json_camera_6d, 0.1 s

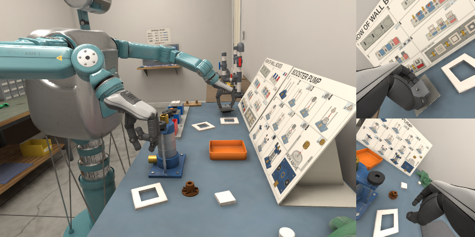R -79 65 550, 7 94 32, 93 6 -37, 10, tips 15 29 124, 16 64 125, 6 43 74. L 247 -69 1209, 7 95 32, -99 9 -6, 40, tips 15 -19 124, 21 -74 125, 4 -74 125. Base. Camera 382, -7 -95 -31
{"right": {"position": [-0.079, 0.065, 0.550], "rotation": [0.371, -0.325, 0.870, 0.926, 0.057, -0.373], "gripper": 0.010, "thumb": [0.015, 0.029, 0.124], "index": [0.016, 0.064, 0.125], "middle": [0.006, 0.043, 0.074]}, "left": {"position": [0.247, -0.069, 1.209], "rotation": [0.088, 0.310, -0.947, -0.994, 0.090, -0.063], "gripper": 0.040, "thumb": [0.015, -0.019, 0.124], "index": [0.021, -0.074, 0.125], "middle": [0.004, -0.074, 0.125]}, "base": [0.000, 0.000, 0.000]}

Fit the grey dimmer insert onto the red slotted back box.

{"right": {"position": [-0.079, 0.064, 0.550], "rotation": [0.371, -0.325, 0.870, 0.926, 0.057, -0.374], "gripper": 0.010, "thumb": [0.015, 0.029, 0.125], "index": [0.015, 0.065, 0.126], "middle": [0.006, 0.044, 0.074]}, "left": {"position": [0.231, -0.088, 1.190], "rotation": [0.064, 0.312, -0.948, -0.996, 0.083, -0.040], "gripper": 0.025, "thumb": [0.016, -0.039, 0.120], "index": [0.021, -0.061, 0.122], "middle": [0.004, -0.067, 0.123]}, "base": [0.000, 0.000, 0.000]}
